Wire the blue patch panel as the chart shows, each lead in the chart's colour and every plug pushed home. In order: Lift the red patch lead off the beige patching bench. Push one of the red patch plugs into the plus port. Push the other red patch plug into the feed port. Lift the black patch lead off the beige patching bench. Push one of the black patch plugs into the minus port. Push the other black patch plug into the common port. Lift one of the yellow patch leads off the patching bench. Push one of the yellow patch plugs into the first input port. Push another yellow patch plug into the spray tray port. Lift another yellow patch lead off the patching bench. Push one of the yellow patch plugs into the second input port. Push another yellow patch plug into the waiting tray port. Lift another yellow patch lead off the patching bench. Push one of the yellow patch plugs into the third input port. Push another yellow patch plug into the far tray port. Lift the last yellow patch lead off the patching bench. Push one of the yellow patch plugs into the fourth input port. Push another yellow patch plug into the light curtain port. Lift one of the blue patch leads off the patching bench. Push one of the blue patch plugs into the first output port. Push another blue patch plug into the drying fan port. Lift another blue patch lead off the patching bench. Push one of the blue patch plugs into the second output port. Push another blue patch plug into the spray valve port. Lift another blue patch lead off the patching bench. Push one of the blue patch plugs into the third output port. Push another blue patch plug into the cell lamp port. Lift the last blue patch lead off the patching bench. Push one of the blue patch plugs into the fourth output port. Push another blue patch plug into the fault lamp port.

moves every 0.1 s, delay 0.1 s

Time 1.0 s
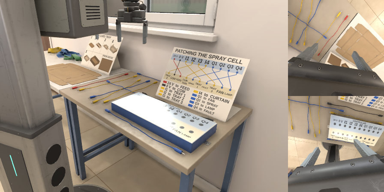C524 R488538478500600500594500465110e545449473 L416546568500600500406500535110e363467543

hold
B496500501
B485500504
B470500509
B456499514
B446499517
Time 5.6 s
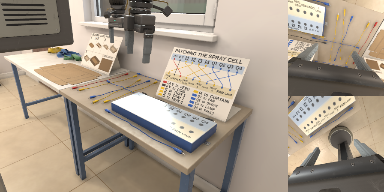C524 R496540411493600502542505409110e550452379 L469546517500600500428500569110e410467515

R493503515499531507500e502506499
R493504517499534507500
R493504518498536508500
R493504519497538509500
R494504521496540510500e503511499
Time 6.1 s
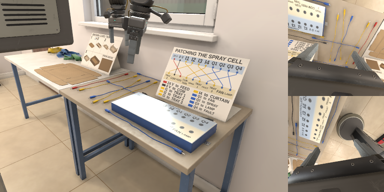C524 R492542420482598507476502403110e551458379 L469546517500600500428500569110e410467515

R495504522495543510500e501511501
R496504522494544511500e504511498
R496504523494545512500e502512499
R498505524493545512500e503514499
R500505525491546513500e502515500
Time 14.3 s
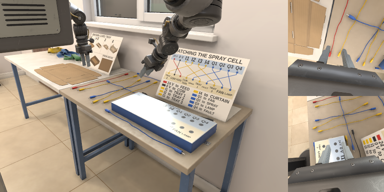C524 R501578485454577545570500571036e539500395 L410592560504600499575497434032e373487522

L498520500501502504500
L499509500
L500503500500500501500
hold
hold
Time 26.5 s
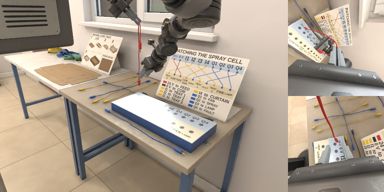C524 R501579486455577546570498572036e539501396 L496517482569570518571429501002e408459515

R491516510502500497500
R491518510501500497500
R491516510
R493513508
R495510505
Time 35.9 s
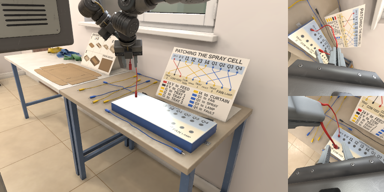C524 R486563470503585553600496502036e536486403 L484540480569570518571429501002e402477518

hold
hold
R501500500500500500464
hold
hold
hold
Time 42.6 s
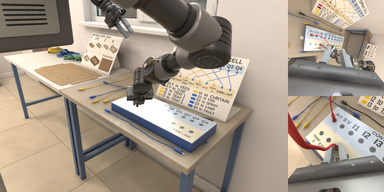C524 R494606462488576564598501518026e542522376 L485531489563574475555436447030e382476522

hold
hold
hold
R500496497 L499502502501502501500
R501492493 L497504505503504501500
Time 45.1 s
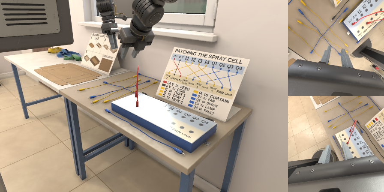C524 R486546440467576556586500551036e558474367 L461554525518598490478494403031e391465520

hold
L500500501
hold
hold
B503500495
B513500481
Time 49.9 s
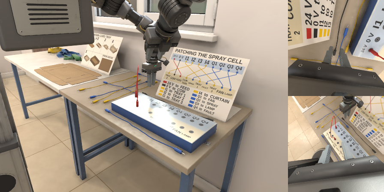C524 R510546437477577560594500535036e568474352 L514605514499600500430499429021e466500506

L515530486
L512525490
L508519493
L504514496500500499503
L502509498
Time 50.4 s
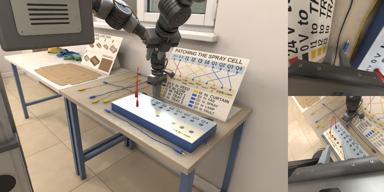C524 R510546437477576560594500535036e568474352 L520618508499600500430499429021e472512491

L501506499
L501503499500500500495
hold
hold
L500502500500500500505
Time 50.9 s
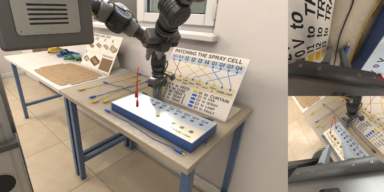C524 R510545437477576560594500535036e568474352 L520620507500600500430500428024e472514489

L500502500500500500515
hold
L501502501500500499497
L500502501
L500502500500500500500
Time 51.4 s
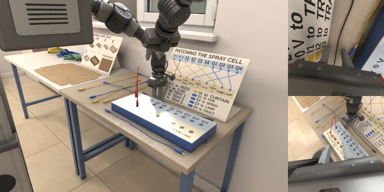C524 R510545437477576560594500535036e568474352 L520620507500600500430500428035e472514489

hold
hold
hold
hold
hold
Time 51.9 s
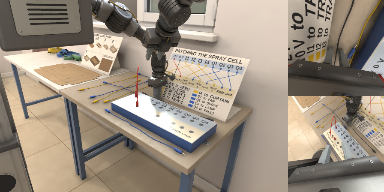C524 R510545437477576560594500535036e568474352 L521620507500600500430500428019e472514490

hold
L500502500500500500481
hold
hold
hold
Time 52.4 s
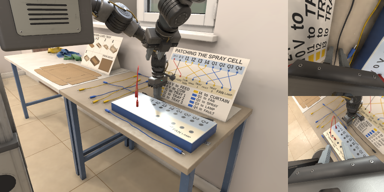C524 R510545437477576560594500535036e568474352 L521620507500600500430500429011e472514489

hold
hold
hold
hold
L499498501
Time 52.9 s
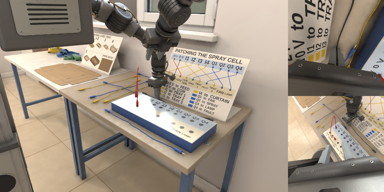C524 R510545437477576560594500535036e568474352 L521620507500600500430500428002e472514489

L498493502
L495483505
L491474508e488477532
L486465514499499500500
L481461519499498500500
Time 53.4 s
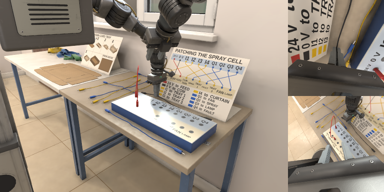C524 R510546437477576560594500535036e568474352 L519614509500600501430500428002e470507498

L476457523498496499500
L474456525497494498500
L474455525496491497500
L476454523495488496500
L480451519494486495500
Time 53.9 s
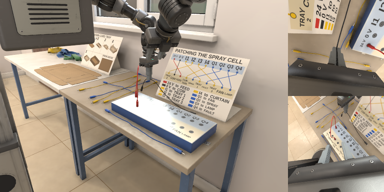C524 R510546437477576560594500535036e568474352 L508593520503600497436500423002e453490520

L484448516494485495500
L490446510494486495500
L494444506494486495500
L498443503494487495500
L500443501495488496500
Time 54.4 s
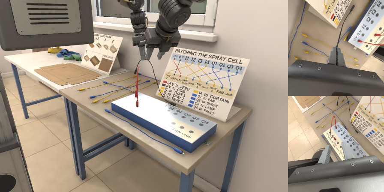C524 R510546437477576560594500535036e568474352 L500563527516598489460497409002e430473533

L501442499495489496500
L501442499495488496500
L501441500495488496500e484472501
L502443500495489496500e487471499
L502449499496490496500e489474498
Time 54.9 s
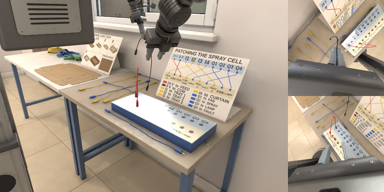C524 R510546437477576560594500535036e568474352 L501537528525596486477492403002e423463535

L502455499497491497500e490474497
L501468500498493498500e493480497
L500479500498496499500
L500491500
hold
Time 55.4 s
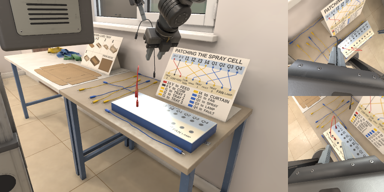C524 R510546437477576560594500535036e568474352 L501516527532594485491487401002e418451534

hold
L500500500
L500499500500500499500
hold
hold
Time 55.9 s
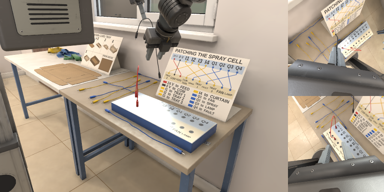C524 R510546437477576560594500535036e568474352 L501516527532593485491487401002e418451534

hold
hold
hold
hold
B496500506
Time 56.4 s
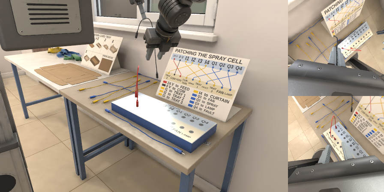C524 R510546437477576560594500535036e568474352 L501516527532593485490487401002e418451534

B486500521
L497499500 B474499538
R494498500 B466499546
L491497498 B466499542
B473500532
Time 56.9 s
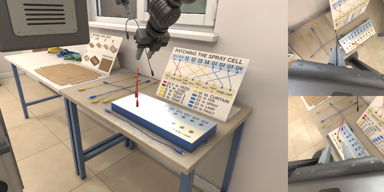C524 R497546441470576557589501545036e564474363 L479516530534593488501487401002e394452527

B486500516
R509503501 L510502501
R509503502
hold
hold
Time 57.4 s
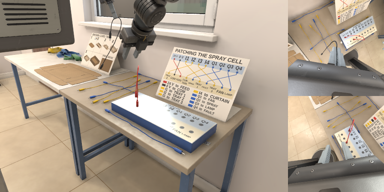C524 R489546440468576556587500550036e559474366 L465516528534593490507487401002e381452520

hold
hold
hold
hold
hold
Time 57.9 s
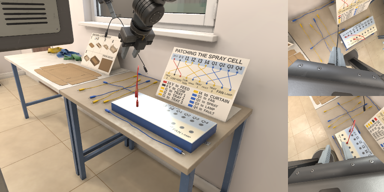C524 R487545440467576556586500550036e559474367 L463516528535593490507487401002e380452520

hold
hold
hold
hold
hold
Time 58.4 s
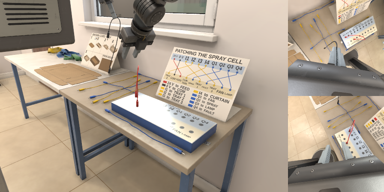C524 R487545440467576556586500550036e559474367 L463516528535593490507487401002e380452520

hold
hold
hold
hold
hold
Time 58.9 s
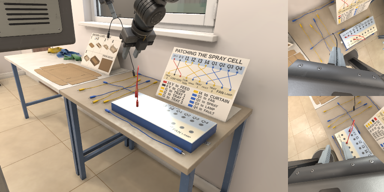C524 R487545441467576556586500550036e559474367 L463516528535593490507487401002e380452520

hold
hold
hold
hold
hold
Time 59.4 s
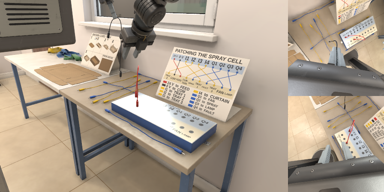C524 R487545441467576556586500550036e559474367 L463516528535593490507487401002e380452520

hold
hold
hold
hold
hold
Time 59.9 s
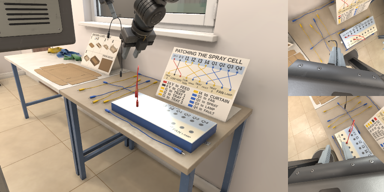C524 R487545441467576556586500550036e559474367 L463516528535593490507487401002e380452520

hold
hold
hold
hold
hold
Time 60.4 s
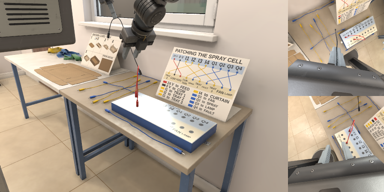C524 R487545441467576556586500550036e559474367 L463516528535593490507487401002e380452520

hold
hold
hold
hold
hold
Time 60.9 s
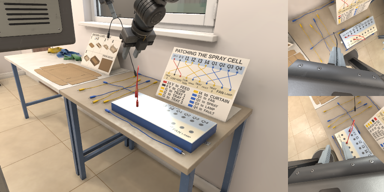C524 R487545441467576556586500550036e559474367 L463516528535593490507487401002e380452520

hold
hold
hold
hold
hold
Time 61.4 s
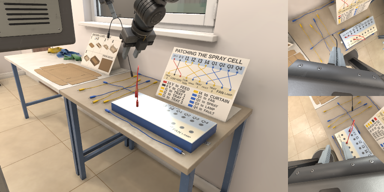C524 R487545441467576556586500550036e559474367 L463516528535593490507487401002e380452520

hold
hold
hold
hold
hold
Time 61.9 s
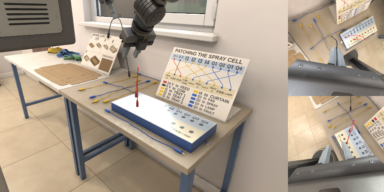C524 R487545441467576556586500550036e559474367 L463516528535593490507487401002e380452520

hold
hold
hold
hold
hold
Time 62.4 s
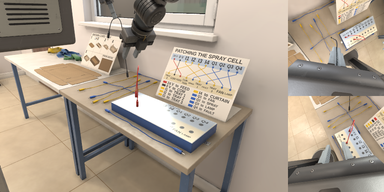C524 R487545441467576556586500550036e559474367 L463516528535593490507487401002e380452520

hold
hold
hold
hold
hold
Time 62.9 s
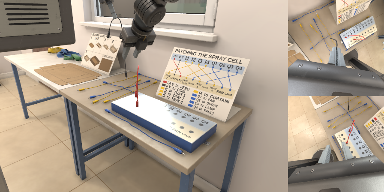C524 R487545441467576556586500550036e559474367 L463516528535593490507487401002e380452520

hold
hold
hold
hold
hold
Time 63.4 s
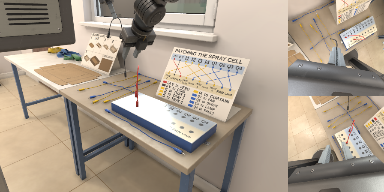C524 R487545441467576556586500550036e559474367 L463516528535593490507487401002e380452520

hold
hold
hold
hold
hold
